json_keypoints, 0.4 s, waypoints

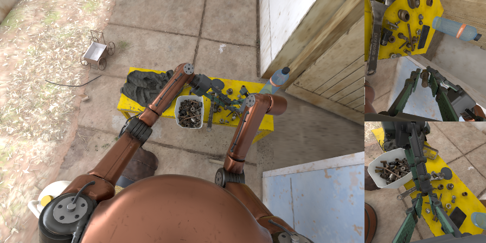R 687 -186 613, 37 37 -85, 90 -35 24, 20. L 702 -146 617, -23 -87 -44, 13 -47 87, 31. Camera 249 8 1421, 36 5 -93, 15 -99 0
{"right": {"points": [642.7, -230.6, 715.2, 668.8, -179.3, 608.1, 704.8, -193.3, 617.5]}, "left": {"points": [728.8, -41.4, 669.0, 705.0, -158.1, 639.2, 698.5, -133.9, 594.2]}}

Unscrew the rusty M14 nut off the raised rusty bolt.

{"right": {"points": [642.9, -230.1, 715.3, 677.9, -182.3, 610.4, 696.2, -189.5, 615.2]}, "left": {"points": [728.3, -40.8, 668.5, 704.0, -154.4, 633.2, 699.0, -137.0, 600.4]}}
